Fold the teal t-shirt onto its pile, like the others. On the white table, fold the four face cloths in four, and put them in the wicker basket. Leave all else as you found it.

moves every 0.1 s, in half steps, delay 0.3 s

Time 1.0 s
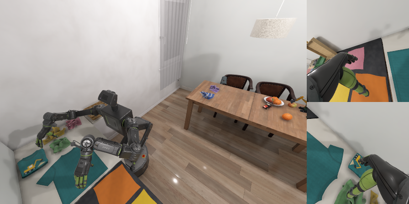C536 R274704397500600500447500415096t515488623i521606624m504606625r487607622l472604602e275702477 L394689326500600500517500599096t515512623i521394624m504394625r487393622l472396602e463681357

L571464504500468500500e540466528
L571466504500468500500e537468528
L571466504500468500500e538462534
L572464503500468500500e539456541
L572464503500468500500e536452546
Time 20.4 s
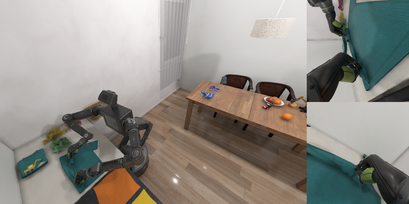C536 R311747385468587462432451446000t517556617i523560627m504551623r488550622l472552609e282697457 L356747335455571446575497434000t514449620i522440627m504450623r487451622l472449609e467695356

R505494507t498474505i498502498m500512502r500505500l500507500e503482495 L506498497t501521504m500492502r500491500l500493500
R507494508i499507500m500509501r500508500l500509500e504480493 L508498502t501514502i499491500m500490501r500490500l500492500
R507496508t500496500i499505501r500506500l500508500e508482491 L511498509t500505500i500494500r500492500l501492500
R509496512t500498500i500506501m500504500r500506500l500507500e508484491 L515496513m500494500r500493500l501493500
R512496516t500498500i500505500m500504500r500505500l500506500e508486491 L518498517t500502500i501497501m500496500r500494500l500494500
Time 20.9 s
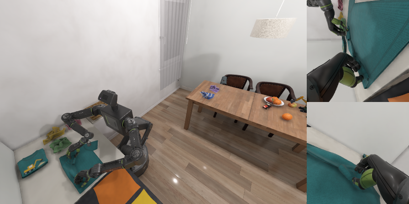C536 R312746386468587462432451446023t515526625i521563625m504566625r488564622l472564609e283693456 L357748334455571446575498434022t515474625i521435625m504437625r487438622l472435610e468696356

R513494517t500497500i500504500r500504500e508486491 L518496520i500497501m500496500l500496500
R515494518t500496500i500504500m500504500r500504500l500504500e509482489 L521492524t500505500i500495500m500495500r500495500l500495500
R515486518t500496500i500504500m500504500r500504500l500504500e511472488 L521484528
R515478518e513462489 L521474528
R512464516e514450496 L517462526
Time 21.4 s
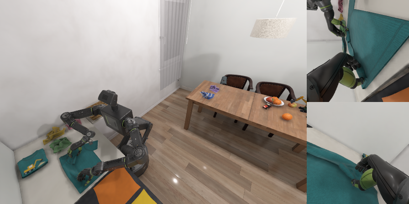C536 R315745389468587462432451446034t515522625i521571625m504572626r487572622l472574609e284688454 L362748338455571445575497434035t515478625i521428626m504428625r487428622l472426610e472695358

R509456512e512444503 L516452521
R505446507e509446512 L512444516
R502446504e506448517 L507444511
R499464502e504466514 L502464508
Re502486504
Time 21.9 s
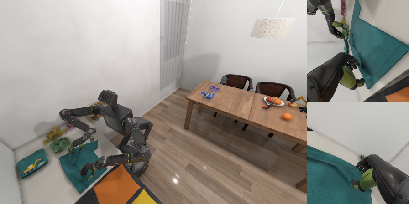C536 R318737393468587462432451446041t515519625i521575625m504575626r487576622l472578609e287677452 L367739344455570445575497434041t515481624i521425625m504425625r487425622l472423610e479692361

L501498503
hold
hold
hold
hold
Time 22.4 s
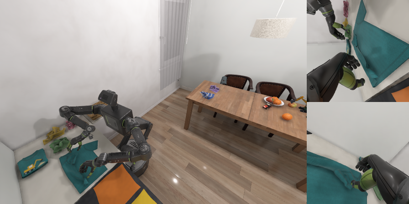C536 R318732393468587462432451446041t515519625i521575625m504575626r487576622l472578609e288670454 L368733345455571445575497434041t515481624i521425625m504425625r487425622l472423610e480689362

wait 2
L500498504
R501494503
R501488503e500492500 Le500498500
R501484503e500486500 L499498502
R499482502e500482500 Le500490500
R499478502e500478500 Le500486500
R501472503e500474500 L501500503e498482499
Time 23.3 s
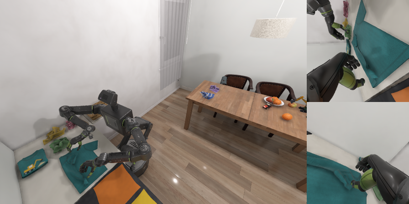C536 R318730393468587462432451446041t515519625i521575625m504575626r487576622l472578609e288669454 L368733346455571445575497434041t515481624i521425625m504425625r487425622l472423610e480689362

R501470503e500472500 Le498480499
R501468503e500468500 Le498478499
R499464502e500466500 Le497478498
R499460502e500464500 Le497478498
R499458502e500462500 Le497476498
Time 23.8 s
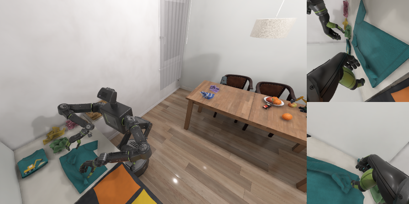C536 R318724393468587462432451446041t515519625i521575625m504575626r487576622l472578609e288663455 L368733345455571445575497434041t515481624i521425625m504425625r487425622l472423610e480685361

R501458503e500460500 Le495474497
R501456503e499458502 Le495474497
R501454503e499458502 L501498503500502500500e495476497
R501452503e499456502 Le495476497
R499452502e499456502 Le492474498
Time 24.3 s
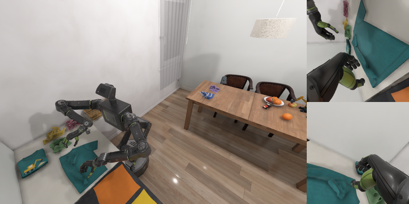C536 R318713393468587462432451446041t515519625i521575625m504575626r487576622l472578609e288653455 L368734345455571445575497434041t515481624i521425625m504425625r487425622l472423610e479679361

R499452502e499454502 Le490474497
R499456502e500456500 Le492474498
R501458503e500458500 Le492476498
R501458503e500462500 Le492478498
R501458503e500462500 Le492480498
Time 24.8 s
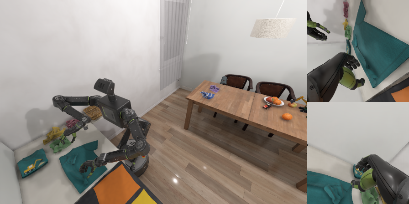C536 R318701393468587462432451446041t515519625i521575625m504575626r487576622l472578609e288641455 L368734345455571446575497434041t515481624i521425625m504425625r487425622l472423610e477672360

R500460504e500462500 L501496503e492480498
R500464504e498464499 Le491482499
R499466502e499464497 Le491482499
R499468502e500466496 Le491482499
R501472503e500472496 Le491484499
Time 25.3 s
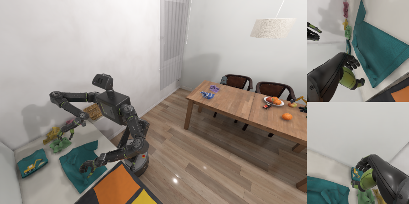C536 R318690393468587462432451446041t515519625i521575625m504575626r487576622l472578609e288630455 L368733345454571446575497434041t515481624i521425625m504425625r487425622l472423610e475666359

R501478503e499478497 Le493488500
R501482503e500484500 L500496504
R501484503e500488500 Le497494501
R501488503e499490502
hold
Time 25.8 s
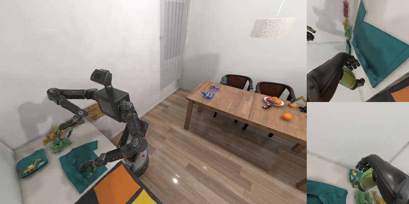C536 R318683393468587462432451446041t515519625i521575625m504575626r487576622l472578609e288622454 L368734345455571446575498434041t515481624i521425625m504425625r487425622l472423610e473662359

L501498503
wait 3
R501498503
R504506505501500494500
R509518508504500486500
R517532510506502478500
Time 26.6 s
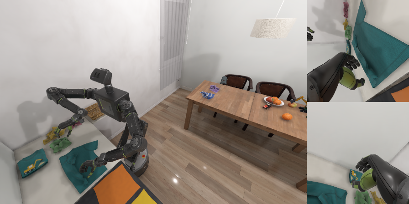C536 R318682393468587462432451446041t515519625i521575625m504575626r487576622l472578609e289620454 L368733345454571446575498434041t515481624i521425625m504425625r487425622l472423610e473662360

R527544513507502467500
R536554518510504459500e485530505
R546560524512506451500e484534507
R556564530514510441500e483544513
R568566537516514433500e481554517
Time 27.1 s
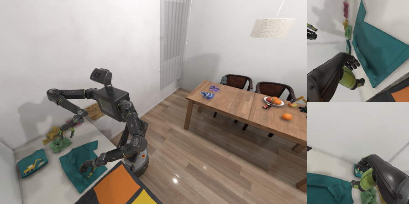C536 R323689395482592466425465445041t515519625i521575625m504575626r487576622l472578609e286625455 L368733345454571446575498434041t515481624i521425625m504425625r487425622l472423610e473661360

R580562542520520426500e479560520
R590552545522526418500e480562526
R596538549525532413500
R602520548528538408500
R602502543533546403500
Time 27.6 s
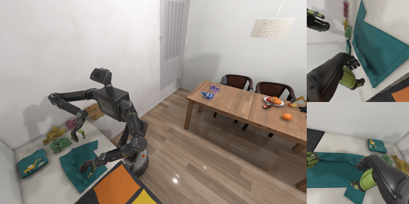C536 R341706403532592478414519453041t515519625i521575625m504575626r487576622l472578609e282637458 L367733345454571446575498434041t515481624i521425625m504425625r487425622l472423610e473661360

R595484536538554399500
R583464525541560397500
R566448510547564395500
R542438495551568396500
R518432481557572394500
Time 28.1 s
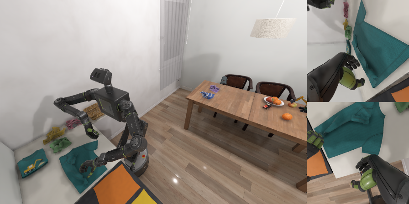C536 R370708414586544473454589498041t515519625i521575625m504575626r487576622l472578609e278656468 L368733345454571446575498434041t515481624i521425625m504425625r487425622l472423610e473661360

R493432468559574393500
R469438459558572395500
R449446452554568399500
R439460450549564408500
R432478454545558418500
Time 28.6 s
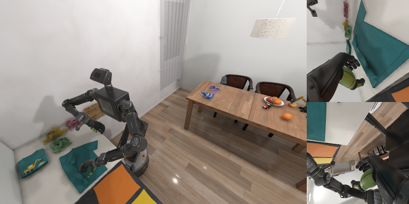C536 R378690409565489425558571540041t515519625i521575625m504575626r487576622l472578609e278671486 L367733345454571446575498434041t515481624i521425625m504425625r487425622l472423610e473661359

R432494458542554427500e515530525
R434510466542552436500e513524517
R438528476543550446500e514524512
R445542484544546452500e515526511
R452556495546542457500e513524510
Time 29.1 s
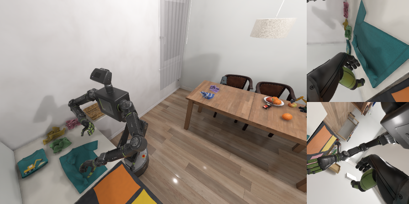C536 R359683396506502400599488506041t515519625i521575625m504575626r487576622l472578609e281679497 L367733345454571446575497434041t515481624i521425625m504425625r487425622l472423610e473661359

R461564507547536463500e513522510
R469570517549532468500e511520509
R479572527549528471500e510518506
R488572537548526473500e510516506
R496568544548522477500e509514508
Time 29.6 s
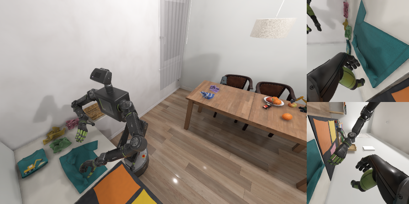C536 R344697393477548415578457455041t515519625i521575625m504575626r487576622l472578609e284685501 L367733345454571446575497434041t515481624i521425625m504425625r487425622l472423610e473661359

R501560547546516480500e510512506
R507554548542512483500e509512505
R510546547537510484500e509512505
R512538546533508487500e507510504
R512530544529504489500e507508504
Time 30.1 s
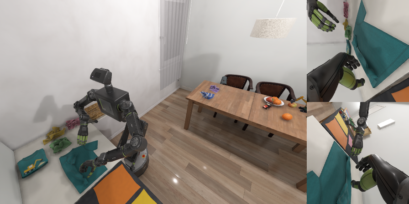C536 R341718403478584451556469423041t515519625i521575625m504575626r487576622l472578609e287689503 L367733345454571446575497434041t515481624i521425625m504425625r487425622l472423610e473661359

R511524537526502492500e505506503
R510518531520502493500e503504502
R508512523515502495500e502502501
R505506515509500496500e502502501
hold
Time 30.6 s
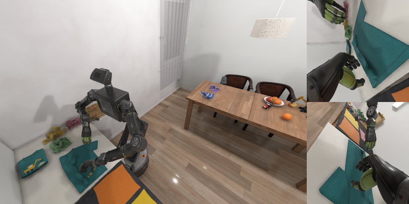C536 R344729416486597479548488413041t515519625i521575625m504575626r487576622l472578609e289692505 L367733346455571446575497434041t515481624i521425625m504425625r487425622l472423610e473661359

R501500503
hold
R501498503
Rm500499500l501499500 Li500501500
R501500503 L504498505503500499500
R501506503500502500500t500501500i500499500m500498500r500499500 L510500510506500497500t500498500m500501500r500501500
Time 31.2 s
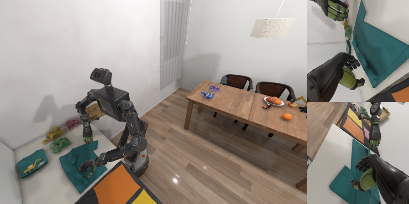C536 R345731419489599487548493412041t515519625i521575625m504575626r487576622l472578609e290692505 L367733345455571446575497434041t515481624i521425625m504425625r487425622l472423610e473661359

R502512504i500498500r500498500l500499500 L518502517512500495500t500495499l500501500
R505516507500502500500t500502500i500499500m500498500 L525504524516498493500t501489498i500504499m500503499r500502500l500502500e495462493
R505520507t500505499i500498499m500498499r500498500l500498500e505504503 L530506524518498489500t500495499i500502500m500502499r500502500e505478499
R505520507502504501500t500510498i500495499m500497499r500498500l500497500e509510505 L532508525519498488500t501488498i500507499m500504499r500503500l500503500
R505520507t500505499i500497500l500498500 L531506527519500490500t500500501i500500501m500501500r500502500
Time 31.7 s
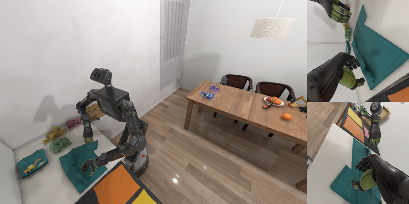C536 R345733420489599487547493412039t515520625i521574625m504574626r487574622l473576609e290693506 L370734348456575450575500434037t515478624i521426625m504426625r487425622l472423610e472657358

R506520506500502500500t501511498i500494500m500496500r500498500l500498500 L530506529519500490500t500491499i500505500m500503500r500502500l500502500
R506520506500502500500t500500501i500500501m500499500 L531506527519500490500t499503501i500499500m500500501
R505520507t501509498i500495499m500497499r500498500l500498500 L529506526519500490500t499506501i500501500r500501500
R504520509500502500500t499494501i500501500m500500501r500498500 L531508527520498489500m500501501r500501500l500502500
R503520506500504500500t499495501i500499500m500500501 L529508526520498489500t500504501i500499501m500501500r500501500l500501500
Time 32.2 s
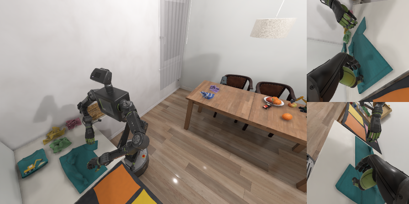C536 R346738421488599488545494411024t516530623i521568625m504569625r488572622l473574609e292695508 L379737356464586464575504434022t516468623i521431625m504430625r487429622l472427610e476656360

R505520507t499497501r500498500l500498500 L528516528516500493500t500497500i501500500r500502500l500502500
R505520507500502500500t500498501i500501501m500499500l500499500 L526530527509500496500t501488498i500505499m500503499r500502500l500502500
R503516506499502502500t500502500i500499500m500498499l500498500 L523536525t501496499i500503499m500502499r500502500
R504512505t500499501i500499500m500499500 L517532519t501490497i499507499m500504499
R502508504500502500500t500499500i500499500 L509520512t500506502i500499501m500500501
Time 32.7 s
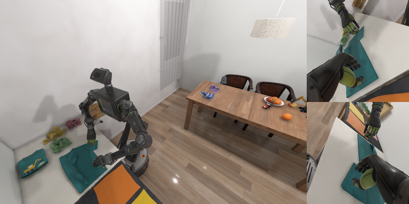C536 R347744423488599489543495410026t515527624i521567625m504569626r488569622l472571609e295697510 L387741363472594479576509436027t515473624i521431625m504431625r487431622l472428610e481658363

Lt499507502m500500501
Lt499508502
hold
hold
R497500501 L500500500
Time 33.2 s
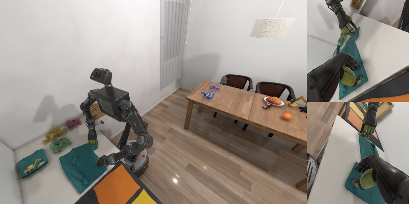C536 R348747424488599489541495409026t515526624i521567626m504568626r488568622l472570609e296699511 L390747366472594480577509436023t515472624i521433625m504433625r487432621l472430610e482662364

R496506500 L498504496
R494510499 L496508495
R494510499 L494508494
R496510500 L497510494
R499512502 L498512499
R501508503 L501508503
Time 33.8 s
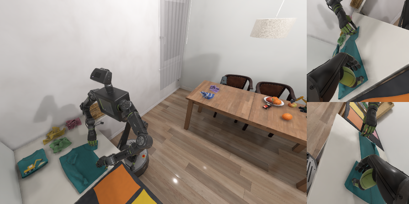C536 R347749423488599489541495409026t515526624i521567626m504568626r488568622l472570609e296699511 L389748365472594480576509436025t515474625i521433626m504433625r487432621l472430610e481663364

R501504503
hold
L500500500
Rt501500501 Lt501500500
Ri500498500m500498500r500499500l500499500 Lt501498500i500502500m500502500r500501500l500502500
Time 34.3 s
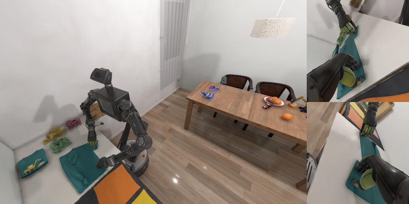C536 R347750423488599489541495409026t514526624i521567626m504568626r488568622l472570609e297699511 L389750364472594480576509436025t514473624i521433626m504433625r487432621l472430610e481664364

Rt501503500r500493500l500493500 L499500502t501495499i500503499r500507500l500507500
Rt502510498i500493499m500496499r500492500 L498500503t502488497i500506498m500503499
Rt502517495i500490497m500495498r500493500l500494500 Lt502483495i500509497m500504498
Rt502516495i500490497m500495498l500497500 L496498502t502486496
Rt502511497m500496499r500498500l500497500 L496498502r500501500l500501500
Rt501505499r500498500 L495496504m500502500r500501500l500502500
Ri500496499m500498500 Lt500497499i499502500r500502500e494490494
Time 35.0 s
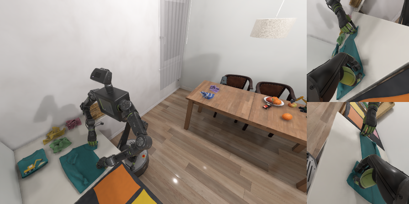C536 R346751423488599489541495409008t515538622i521559624m504563624r488560622l472563609e297699511 L388751365472594480576509436006t516460621i521441623m504437624r487439621l472437610e480664364

Rt500505499i500495499m500498500r500498500l500498500 L498498503t500496499i499503500m500502500l500502500
Rm500498500r500498500 L498498503r500502500
Ri500494499m500498500r500498500l500498500 L497498505t501496499i500504499m500502500l500502500
Rt501506498m500497500r500498500l501498500 Lt501495499i500505499r500502500
Ri499493499r500498500 Lm500502500l500502500
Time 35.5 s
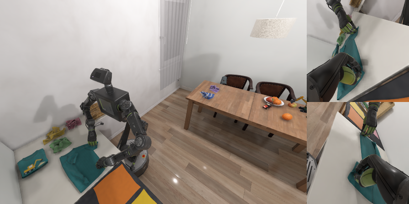C536 R346751423488599488541494409001t516542621i521557624m504559624r488558622l472559609e297699511 L387751365472594480576509436000t516456620i520442624m504440624r487441621l472439610e479663363

Rt501507498i499493498r500498500l500498500 Lr500502500
Rt501508497m500498499r500498500l500498500 Lt501494498i500506498m500502500r500502500l501502500
Rt501509497i500492497m500498499r500498500l500498500 Li500507498
Rr500498500l500498500 Lt501493498m500502500
Rm500498500 Lr500501500l500501500
Lm500502499r500501500l500501500
Rt501509497m500498500 Lt501492497i500508498r500502500l500502500
Rm500498499r500499500 Lm501502500
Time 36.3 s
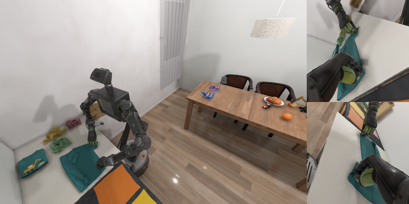C536 R347751423488599488541494409000t516542622i521556625m504556624r488553622l472555609e297699511 L387750366472594480576509436000t516456621i521442625m504443624r487445621l473443610e479663362

Ri499491497
Rt501510496m500497499l500499500 Li499509497m500502500r500501500
Lt501492497r500501500l500501500
hold
Lr500501500
Lt501491497i499510497m500502500l500501500
R499498502i500490497r500499500 L500496500
R497482501501496498500 L498490499502500497500
R495464497502492497500 L497482498503500495500t501492497i500508497m500502499r500502500l500501500
R492452491505492496500t501511496l500499500 L495476497506500494500i500509497
R486448488506490494500 L496474495507500492500l500501500
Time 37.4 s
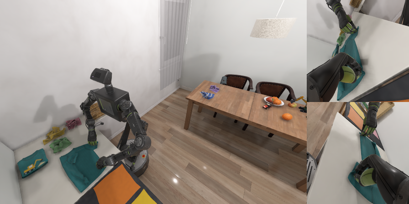C536 R347750423488599488541494409000t516542622i520556625m504555624r488552622l472553609e297699511 L387750366472594480576509436000t515453621i520445625m504446624r487448622l473446610e479663362

R483444481507488492500 L492472491508500491500
R479444476507488492500m501497499 L490474490508500491500m501502500l500501500
R475448472507488492500i499490496r500499500 L489476487509500492500m501502499r500499500l500500499
R471454470507488492500 L487478486507500492500
R469458466504490493500 L486480485507500492500t501496498i499507497m500501499l500499500
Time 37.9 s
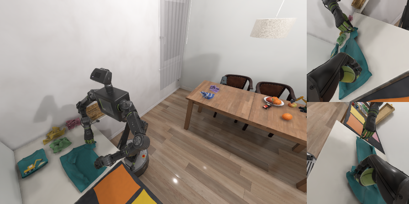C536 R344739420493599492549496413000t516542622i521556626m504554624r488551622l472552609e290692506 L386745364479597485577507437000t515452621i521445625m504447624r487450622l472447610e477659361

R471466467504490493500 L487482486507500492500t500505502i500502500m500499501
R483480481
Lt500504501
Lt500501500i500502499
Lt502493498i499506498m500502499
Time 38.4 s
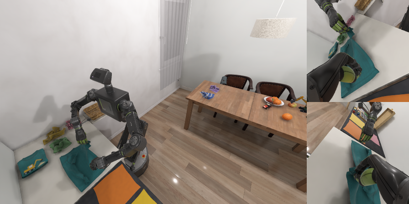C536 R337728412500600497558497418000t516542622i520556626m505554624r488550622l472552609e284685497 L383740360486599492578506437000t515454622i521445625m504447624r487449622l472447609e472657358

Lt502486495i499508496m500504498
L500498500
R500500500 Lt501497499i500504499m500501500
R500502500 L500498500t501503501i500501500m500499501
hold
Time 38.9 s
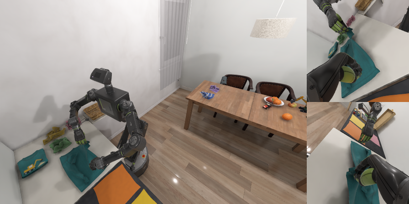C536 R336727411501600497558497419000t516542622i520556626m505554624r488550622l472552609e283684497 L383739360486599492578506437000t515455623i521447625m504447624r487449622l472447609e471657358

hold
R501498503
Lt501496498i500503499m500501499
L501500503t501499499i499501499m500499499r500497500l499498500
L502502508t501510501i500491500m500490500r499488501l499491501
L502504513t500522502i501481500m500486500r500483501l500479500
L501504514t500524502i500480501m500482501r500481500l501479500
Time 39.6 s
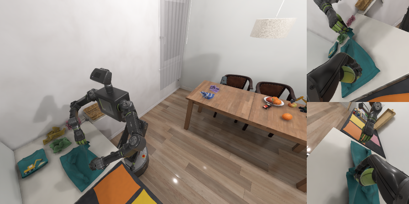C536 R336727411501600497558497419000t516542622i520556626m505554624r488550622l472552609e284684497 L383739360486599492578506437000t514457623i521446625m504446625r487449622l472447609e471657358

L503504515i500486500m500487500
L503506518497502501500r500492499l501494499
L502508520m500497500
L502508520
L501506522l500499500
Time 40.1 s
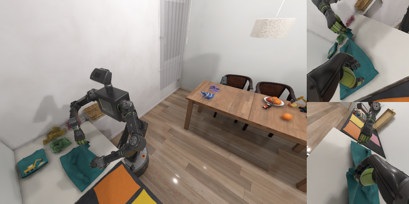C536 R336727411501600497558497419000t516542622i520556626m505554624r488550622l472552609e284684497 L383741362486599492578506437037t515479625i521426626m504428625r487428622l472425610e471658358

L502506520497500501500
L503506518e495492497
L502506517
L502510513500502500500
L502516508
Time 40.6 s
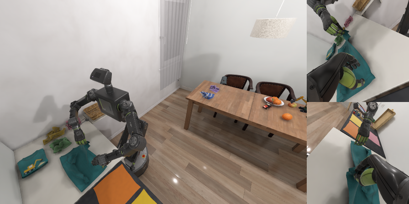C536 R336727411501600497558497419000t516542622i520556626m505554624r488550622l472552609e284684497 L384743367486599490577505436042t515482625i521425625m504425625r487425621l473422609e472658358

L501520503
L500520500
L500516500
L502512501
L502508501
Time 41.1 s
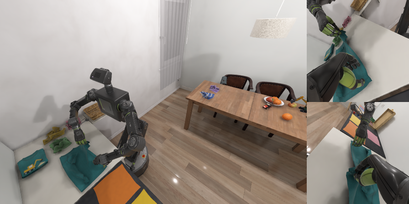C536 R336727411501600497558497419000t516542622i520556626m505554624r488550622l472552609e284684497 L384747370486599490576505436042t515482625i521425625m504425625r487425621l473422609e470659358

L501506503
L501506503
Lt501499500
L502504501500500500500
hold
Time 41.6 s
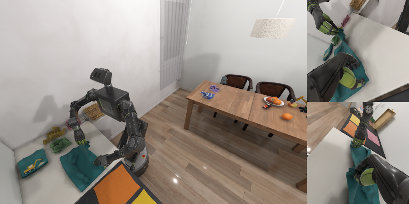C536 R336727411501600497558497419000t516542622i520556626m505554624r488550622l472552609e284684497 L384750369486598490576505436042t514482625i521425625m504425625r487425621l473422609e469661358

Lt501499500
L501504503t501498500i500501500m500501500r500501500l500501500
Lt501493499i500503500r500505500l500506500
L500504504t501482497i499509499m500504499
L499504506t502472492i499514497m500507498r500504500
L499502506t503474492i499514497m500508498r500504500l500503500
L500500504t502483494i500512497m500508499r500505500l500505500
